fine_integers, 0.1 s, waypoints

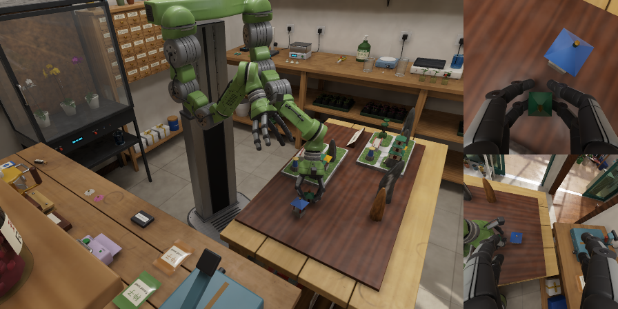R 588 -163 300, 69 -13 -71, 20 -91 36, 126, tips 18 -74 147, 18 74 147, -18 74 147, -18 -74 147. L 655 -42 37, 27 -30 -92, -74 -68 0, 18, tips 18 17 146, 18 -17 146, -18 -19 147, -18 18 147. Base. Camera 1168 -742 793, -69 48 -55, 60 80 -5
58756,-16321,30014,26418,4644,10374,12610,1842,-7386,14666,1842,7369,14672,-1842,7368,14672,-1842,-7368,14672,65512,-4164,3653,26728,-11763,5600,1838,1811,1690,14622,1842,-1748,14623,-1842,-1939,14662,-1842,1824,14690,0,0,0

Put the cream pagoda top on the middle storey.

58779,-16301,30004,26405,4652,10357,12610,1842,-7381,14669,1842,7362,14675,-1842,7362,14674,-1842,-7362,14674,65471,-4187,3669,26676,-11908,5714,876,1811,1162,14622,1842,-1233,14623,-1842,-1955,14640,-1842,1919,14711,-19,22,3
